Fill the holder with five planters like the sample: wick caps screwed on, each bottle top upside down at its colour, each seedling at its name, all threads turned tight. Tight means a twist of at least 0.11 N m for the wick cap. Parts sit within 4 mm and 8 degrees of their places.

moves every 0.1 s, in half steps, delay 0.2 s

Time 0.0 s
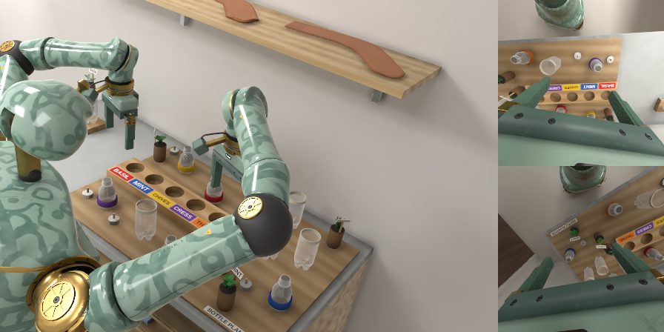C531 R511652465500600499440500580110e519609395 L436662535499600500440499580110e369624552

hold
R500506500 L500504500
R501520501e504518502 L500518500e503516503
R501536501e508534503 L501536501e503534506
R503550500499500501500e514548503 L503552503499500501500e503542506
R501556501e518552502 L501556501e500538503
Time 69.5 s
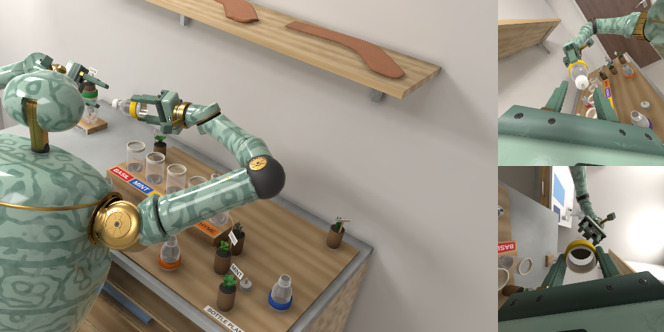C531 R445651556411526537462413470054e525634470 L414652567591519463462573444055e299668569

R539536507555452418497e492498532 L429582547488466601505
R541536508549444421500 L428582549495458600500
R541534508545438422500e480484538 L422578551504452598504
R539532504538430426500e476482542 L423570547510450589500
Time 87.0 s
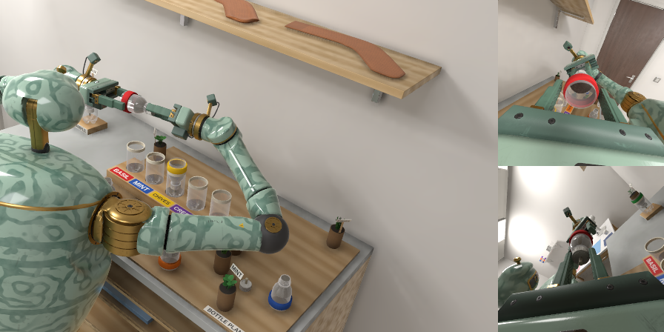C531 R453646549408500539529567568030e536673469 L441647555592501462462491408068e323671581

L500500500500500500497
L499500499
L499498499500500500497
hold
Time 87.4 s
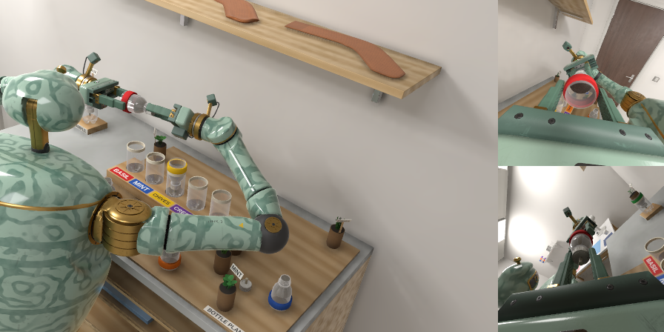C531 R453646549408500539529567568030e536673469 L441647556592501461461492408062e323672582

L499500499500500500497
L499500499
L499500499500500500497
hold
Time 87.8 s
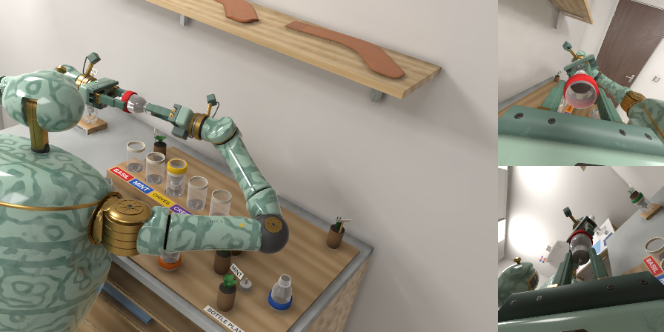C531 R453646549408500539529567568030e536673469 L440647555592501461461492408057e323672581

L500498497500500500497
L500498497500500500497
L499500499500500500497e499490499
L499500499500500500497e496492498
L499500499500500500497
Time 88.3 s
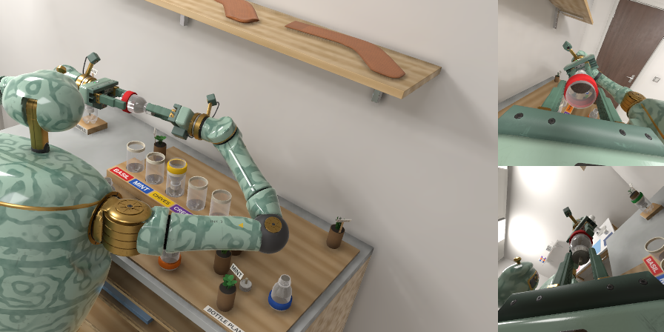C531 R453646549408500539529567568030e536673469 L441647555592501461461492408055e323672581

R499498499496502501500 L499498499500500500497
R499498499477502511500 L500500500500500500497
R499498499453500523500 L500500500500500500497
R500500500428500532500 L500500500500500500497
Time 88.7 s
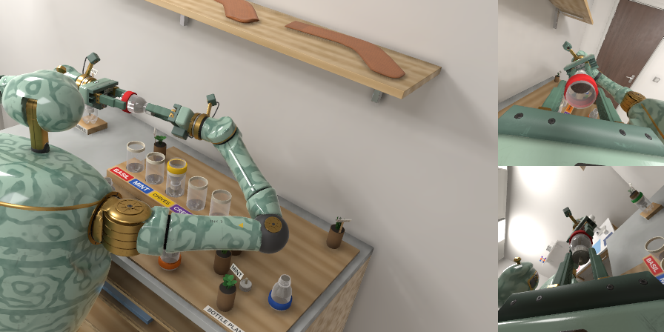C531 R453646549408500539529568567030e536673469 L440647555592501461461492408055e322671581

R499498499412500538500 L501498499500500500497
R499498499405500542500 L500498497500500500497
R499498499402500542500 L499500499500500500497
R499498499402500542500e497472494 L499500499500500500497
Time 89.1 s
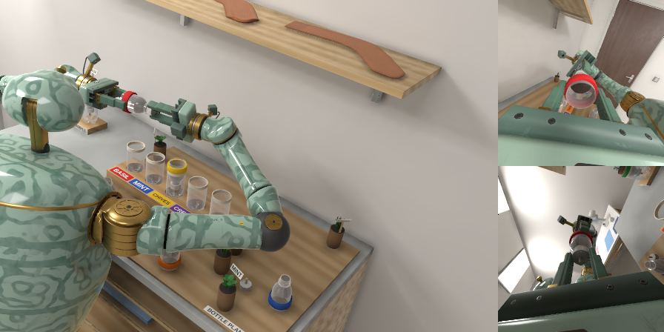C531 R453646549408500539511596526030e536671467 L441647556592501461461491408054e323671581

R499498499402500542500 L499500499500500500497
R499498499402500542500 L500500497500500500497
R500498500402500542500 L500500500500500500497
R500498500402500542500 L500498500500500500497
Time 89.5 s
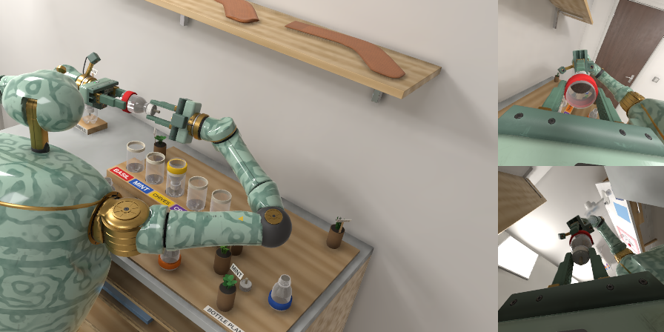C531 R453646549408500540481588456030e536666466 L440647555592501461461491408054e322671581

R500498500404500544500 L499498499500500500497
R499498499401500543500 L499498499500500500497
R499498499401498543500e496474496 L499500499500500500497e500498500
R500498500404500544500 L499500499500500500497
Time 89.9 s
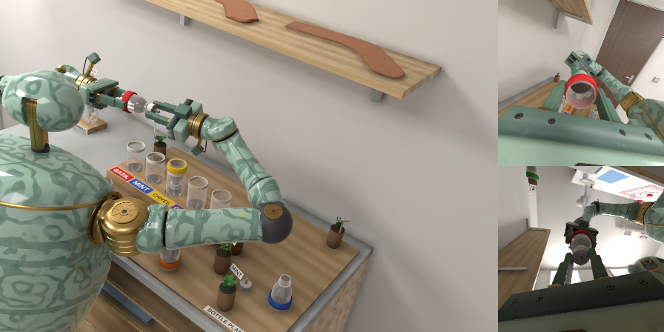C531 R453646549408500540462529412030e535662464 L441647555592501461461491408054e323671581

R500498500405500542500 L499500499501500499497
R499498499402500542500 L499498499503500500497
R500498500402500542500 L499498499501500501497
R499500499404500544500
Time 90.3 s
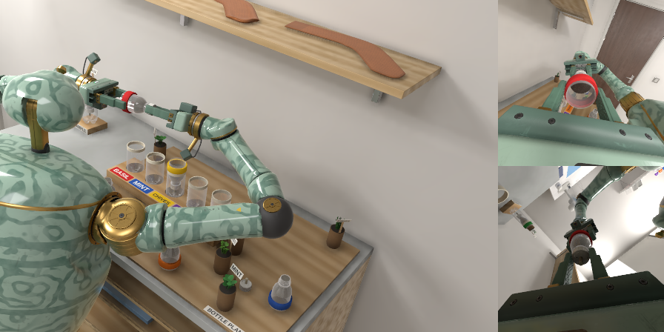C531 R453646550408500540465453419030e534657463 L441647555592500461461491408054e322671581

R500500500405500542500
R499500499414500537500 L499500499
R499498499430498530500e490466495 L499500499500500500497
R499498499460500518500 L499500499500500500497
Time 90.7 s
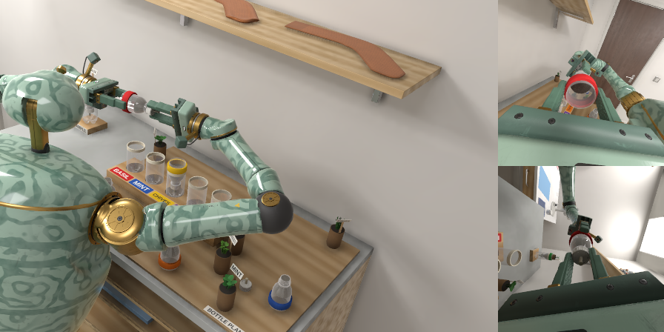C531 R453646550408500540489404473030e534653462 L441647556592501461462491408054e322670581

R500498500484500507500
hold
hold
R499498499490500507500
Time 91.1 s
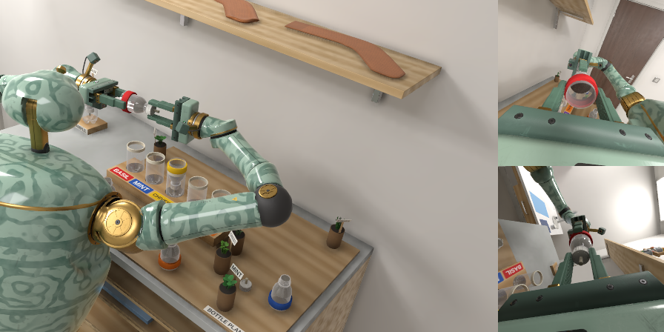C531 R453646550408501539502400507030e532649462 L440647556592501462462491408054e322670581

R497498497480500511500
R499498499474500510500 L500498497501502499497
R499498499474500510500 L500500497501500499497
R499498499483500508500 L499500499501500499497
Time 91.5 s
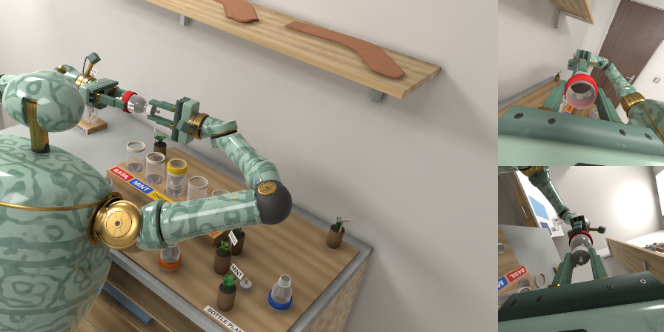C531 R453646550408500539507402516030e530644461 L440647555592501462462491408054e322670581

R499498499
hold
hold
hold
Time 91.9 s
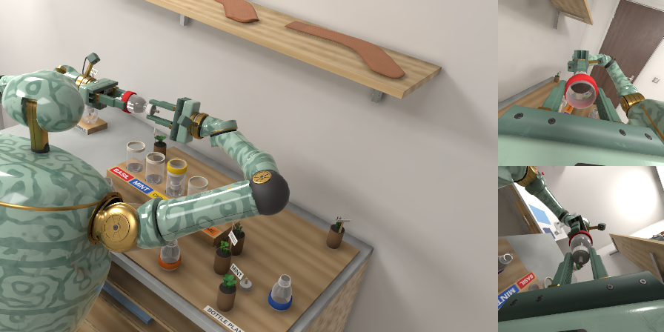C531 R453646550408500539510404525030e529640461 L440647555592500461461491408054e322671581

hold
R499498499489500505500 L501498499503500500497
R499498499480500511500 L501498499503500500497
R499498499483500508500
L499500499501500499500
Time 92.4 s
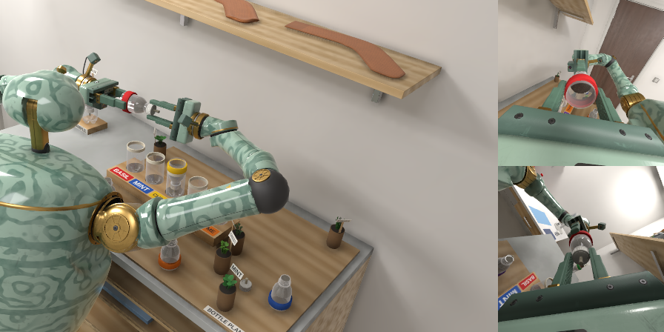C531 R453646550408500539513405530030e528639460 L441646556592501461462491408054e322670581

R500500500
hold
hold
hold
R499500499490500504500
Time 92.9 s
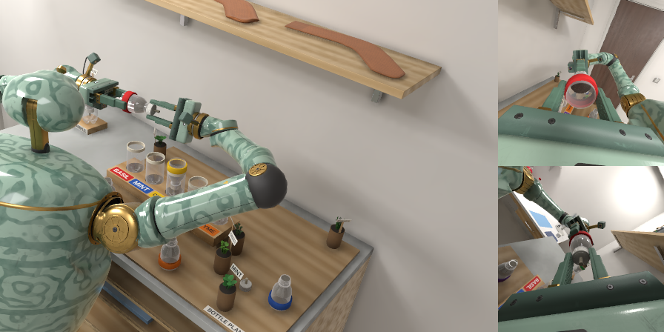C531 R453646550408500539514407534030e527636460 L441647556592501462462491408054e322670581

R499500501486500508500
R497500500487500507500
hold
hold
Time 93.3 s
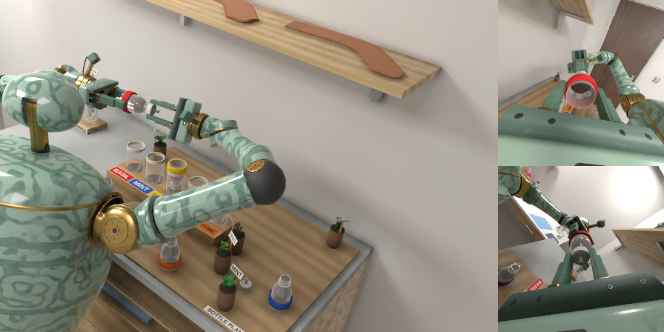C531 R453646550408500539517410540031e526634460 L440647556592501461462491408054e322670581

R499500499500500500517
hold
hold
hold
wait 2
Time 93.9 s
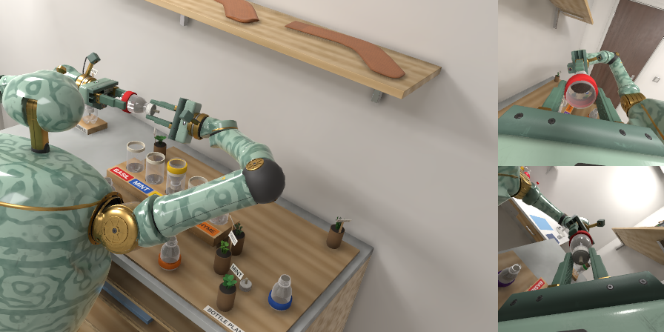C531 R453646550408500539518410540030e525633460 L440647556592501461461491408054e322671581

R501498499501500499500
R514498492513500493500
R530498485526500487500e516528476 L500500500500500503500
R545506480548498472500e528556471 L501510507499500517497
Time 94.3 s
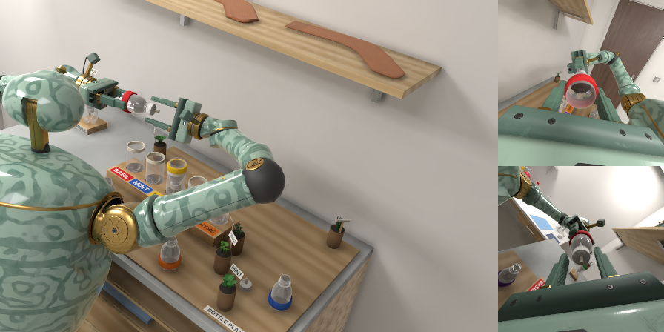C531 R453646550408500539517410539047e525633460 L440647556592501461462492408054e322671581

R552514479565496455503e531570471 L504522519500498535497
R547526483571492441500e526566481 L506538536499494561497
R539534489570488432500e519550494 L503548547500490582497
R531540493567482429500e510528507 L500556555501484592497
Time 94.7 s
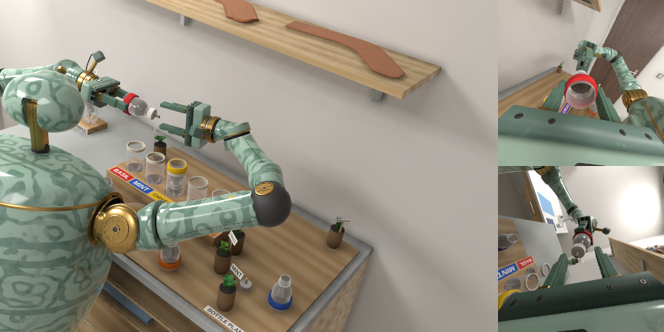C531 R463648546408508539492400502050e530643455 L441650559591517462465484408054e322665581

R528542495565476426505e504510510 L497558561505478596497
R527544497562468426500e501500516 L495556565511470597497
R527542494558462427500e499496520 L492552565515466595497
R527542494556456428500e497488520 L491550563521464590497
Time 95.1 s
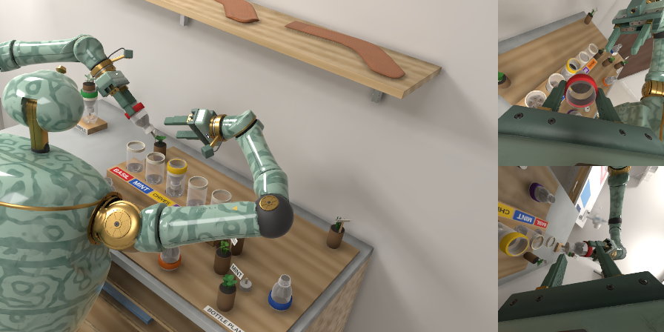C531 R470657545414537536449429452055e533650455 L441662571564572473493470405054e333642577

R528542495552448430504 L491542558524466581497
R528540495548442431500 L492530544521472563497
R528540495545438434500 L493518528517482542497
R529538492540430435500 L495510515509490522497
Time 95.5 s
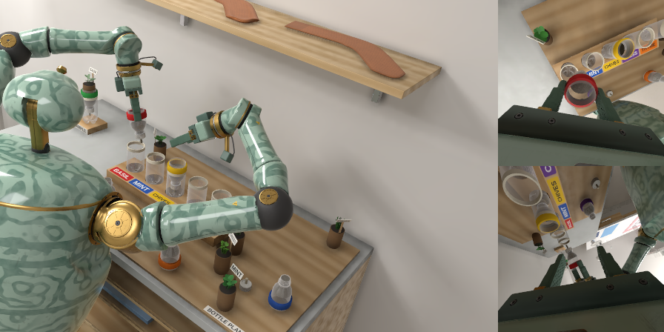C531 R477667543432568528455491411059e532647460 L438672585509599496534493406054e365623565

R530538491535426437504 L498504504504496507497
R530536494529422440500e486470524 L500502500501500501497
R530536494523418443500e485468522 L500500500500502500497
R531536493516416447500e489480527 L499500499500502500497
